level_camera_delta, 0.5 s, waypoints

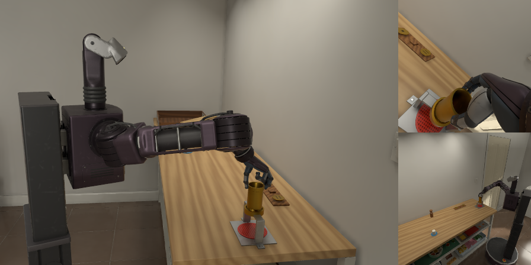R 210 447 1047, -1 100 0, 99 1 14, 50, tips 12 8 104, 20 71 105, 5 71 105, -8 34 48, -18 34 44. Base. Camera 627, 1 25 97, 100 -4 0

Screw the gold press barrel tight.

R500499500499594499485t502517498i499490499m500491498r500500500l500500500 B500500500
